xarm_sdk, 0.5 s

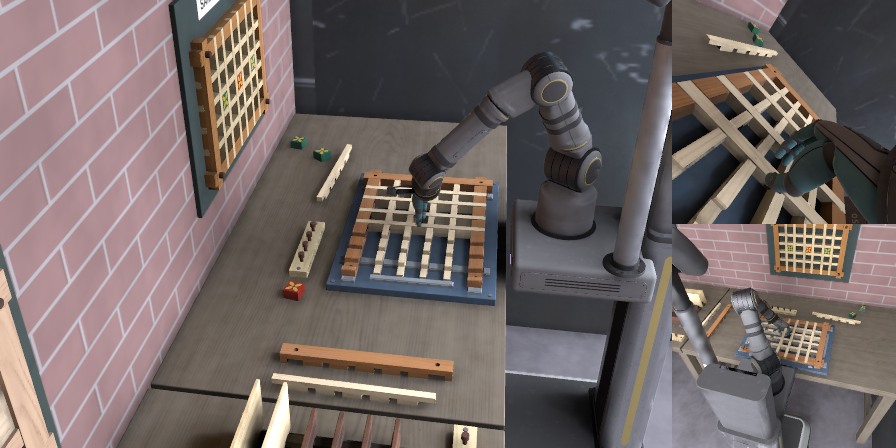R 398 24 43, 2 0 -100, 4 -100 0, 21, tips 13 22 104, 17 56 105, 3 56 105. Base. Camera 275 1659 1072, 17 -83 -54, -98 -18 -2
arm.set_servo_cartesian([398.2, 24.2, 43.1, -180.0, -1.2, 2.2])
arm.set_gripper_position(223)
arm.move_thumb(12.6, 22.1, 104.5)
arm.move_index(17.4, 55.8, 105.1)
arm.move_middle(3.3, 55.9, 105.3)
base.move(0.0, 0.0, 0.0)

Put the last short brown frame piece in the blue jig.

arm.set_servo_cartesian([454.0, -37.3, 55.7, -179.9, -0.7, 20.5])
arm.set_gripper_position(222)
arm.move_thumb(12.2, 22.2, 104.5)
arm.move_index(17.4, 55.6, 105.1)
arm.move_middle(3.2, 55.9, 105.4)
base.move(0.1, 0.0, 0.0)
